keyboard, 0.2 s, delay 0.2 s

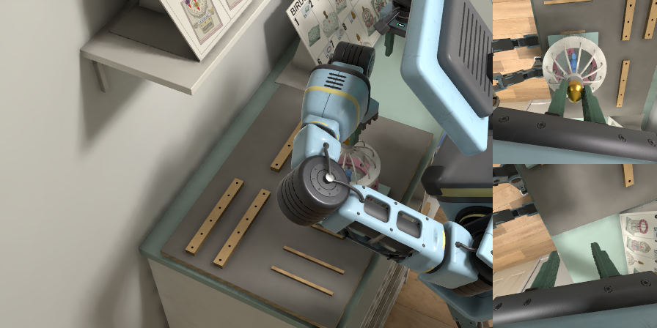R 292 1133 1257, 0 100 0, -81 0 59, 52. L 144 1130 1009, 0 100 0, -69 0 72, 24. Base. Camera 2196, -5 77 64, 100 6 0

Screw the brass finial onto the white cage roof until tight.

L> f2 x24
